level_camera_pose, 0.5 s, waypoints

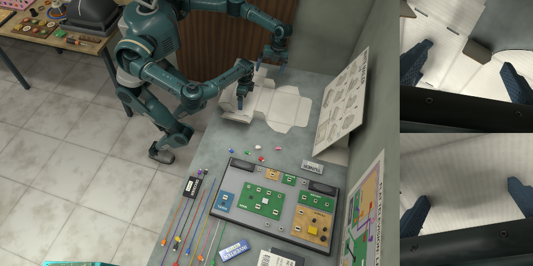R 133 1141 1005, 0 100 0, 34 0 94, 109. L 259 1053 1102, -21 97 -12, 97 20 -11, 102. Base. Camera 1876, -6 81 58, 100 7 0
R533785501500600500534500594109 L565763526479597488597520489102 B500500500

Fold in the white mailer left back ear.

R533788501499600498534502594110 L562764524481598492593516466102
